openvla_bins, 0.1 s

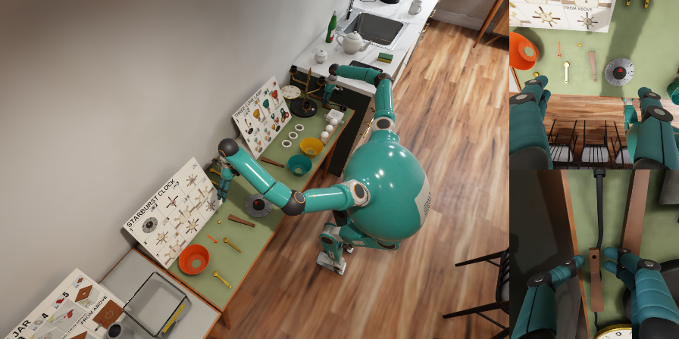R 485 -466 1961, -1 60 80, -55 67 -51, 27, tips 0 -23 145, 12 22 146, -12 22 146. L -93 67 1213, 0 60 80, 54 -67 51, 126, tips 0 75 145, 12 -74 147, -12 -74 147. Base. Camera 1298, 0 -60 -80

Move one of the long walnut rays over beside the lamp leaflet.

129 128 127 128 128 128 39 128 128 128 128 128 128 128 128 128 128 128 128 128 128 128 255 128 128 128 128 128 128 128 128 128 128 128 128
